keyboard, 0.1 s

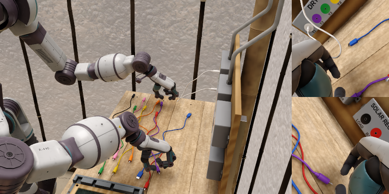R 58 838 823, 11 97 -20, 98 -7 19, 11, tips 24 36 133, 26 80 135, 9 54 93. L 112 830 1332, 10 98 19, -97 6 22, 11, tips 24 -36 133, 26 -80 135, 9 -55 93. Base. Camera 872, 0 52 85, 100 0 0

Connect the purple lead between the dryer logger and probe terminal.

R> d1 f8 s5 q1 L> a3 f3 s1 q4
